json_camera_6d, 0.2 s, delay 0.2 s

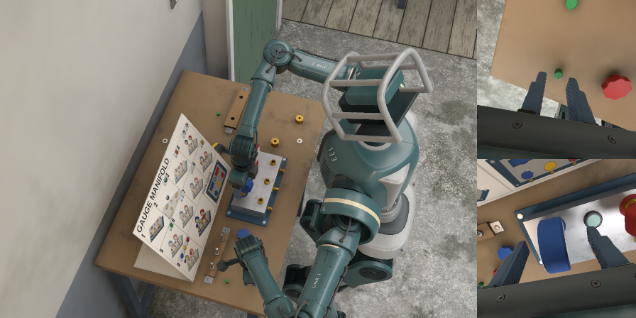R 14 78 1938, 1 54 84, 36 -79 50, 80. L 52 353 1842, 13 53 84, 4 -84 53, 28. Base. Camera 1784, -1 -53 -85
{"right": {"position": [0.014, 0.078, 1.938], "rotation": [-0.933, -0.297, 0.205, 0.360, -0.790, 0.496], "gripper": 0.080}, "left": {"position": [0.052, 0.353, 1.842], "rotation": [-0.991, 0.034, 0.132, 0.042, -0.845, 0.533], "gripper": 0.028}, "base": [0.000, 0.000, 0.000]}

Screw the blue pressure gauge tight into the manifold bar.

{"right": {"position": [0.014, 0.079, 1.938], "rotation": [-0.933, -0.296, 0.204, 0.359, -0.791, 0.496], "gripper": 0.028}, "left": {"position": [0.052, 0.352, 1.842], "rotation": [-0.991, 0.034, 0.133, 0.042, -0.845, 0.533], "gripper": 0.028}, "base": [0.000, 0.000, 0.000]}
